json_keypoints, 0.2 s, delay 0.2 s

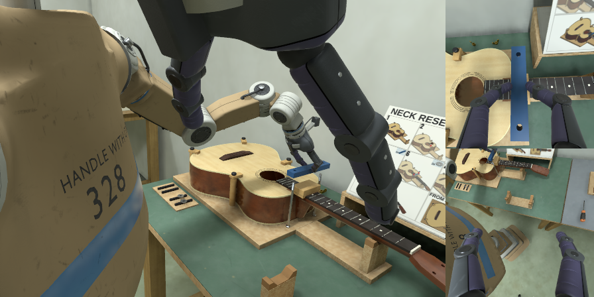R 232 -164 536, 32 46 -83, 69 -71 -13, 126, tips 0 -74 146, 0 74 147. L 542 541 216, 48 29 -83, 50 -87 -2, 21, tips 0 18 145, 0 -20 146. Base. Camera 181 -365 612, 10 93 -35, 100 -9 4
{"right": {"points": [194.4, -219.0, 635.3, 181.9, -111.8, 545.4, 282.8, -215.6, 526.2], "thumb": [0.0, -74.4, 146.1], "index": [0.0, 73.6, 146.7]}, "left": {"points": [484.1, 505.9, 315.5, 552.1, 523.1, 216.0, 531.7, 558.8, 216.7], "thumb": [0.0, 17.8, 145.2], "index": [0.0, -19.9, 146.0]}, "base": [0.0, 0.0, 0.000]}

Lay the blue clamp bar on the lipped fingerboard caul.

{"right": {"points": [193.8, -218.9, 635.3, 181.2, -111.6, 545.5, 282.2, -215.4, 526.2]}, "left": {"points": [486.9, 505.2, 306.1, 551.0, 530.7, 207.0, 537.4, 553.4, 207.6], "thumb": [0.0, -7.2, 133.2], "index": [0.0, 20.1, 123.0]}, "base": [0.0, 0.1, 0.000]}
